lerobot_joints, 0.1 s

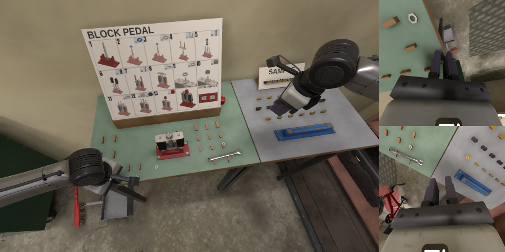R joints 99 66 -93 115 94 -83 8, 481 -317 203, 13 12 -98, 66 -75 0, 17. L joints 75 55 -99 127 70 -79 -45, 381 227 16, 0 0 -100, -87 49 0, 11. Torso joints 272. Base. Head -8 60. Camera 226 -10 605, 49 -7 -87, -14 -99 0
{"right_j1.pos": 98.6, "right_j2.pos": 65.5, "right_j3.pos": -93.4, "right_j4.pos": 114.6, "right_j5.pos": 93.8, "right_j6.pos": -82.6, "right_j7.pos": 7.5, "right_grip.pos": 18, "left_j1.pos": 75.0, "left_j2.pos": 55.5, "left_j3.pos": -98.9, "left_j4.pos": 127.3, "left_j5.pos": 70.0, "left_j6.pos": -78.6, "left_j7.pos": -45.0, "left_grip.pos": 11, "t1.pos": 272.2, "forward.pos": 0.0, "left.pos": 0.0, "turn_left.pos": 0.0, "pan.pos": -8.3, "tilt.pos": 60.1}

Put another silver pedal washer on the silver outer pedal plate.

{"right_j1.pos": 98.6, "right_j2.pos": 65.5, "right_j3.pos": -93.4, "right_j4.pos": 114.4, "right_j5.pos": 93.9, "right_j6.pos": -82.7, "right_j7.pos": 7.3, "right_grip.pos": 18, "left_j1.pos": 77.6, "left_j2.pos": 53.5, "left_j3.pos": -96.8, "left_j4.pos": 128.1, "left_j5.pos": 73.7, "left_j6.pos": -81.5, "left_j7.pos": -43.2, "left_grip.pos": 10, "t1.pos": 272.3, "forward.pos": 0.0, "left.pos": 0.0, "turn_left.pos": 0.0, "pan.pos": -8.2, "tilt.pos": 60.1}
